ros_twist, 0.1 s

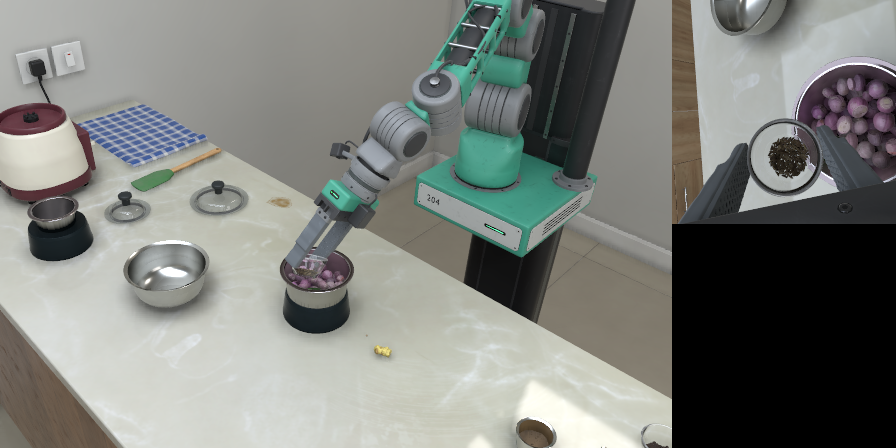R 642 17 1013, 53 -25 -81, -85 -14 -51, 64. Camera 1229 637 1655, -60 -57 -56, -70 71 3

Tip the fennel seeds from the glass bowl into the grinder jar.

twist: {linear: {x: -0.005, y: -0.003, z: -0.001}, angular: {x: 0.33, y: -0.16, z: -0.36}}
gripper: {position: 0.060}
